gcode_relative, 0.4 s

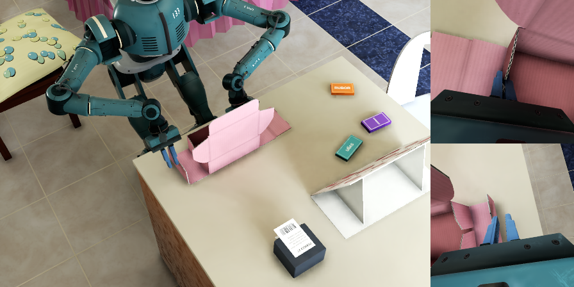R 531 -206 76, 50 0 -87, 1 -100 0, 15. L 522 118 18, 48 2 -88, 4 -100 0, 3. Base. Camera 1572 -580 1536, -55 29 -78, 52 86 -5

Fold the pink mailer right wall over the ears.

T1 G91 G1 X-1.1 Y26.3 Z22.8 A-0.1 B0.2 C-0.1 S42.0
T2 G91 G1 X0.0 Y0.0 Z0.0 A0.0 B0.0 C0.0 S0.5
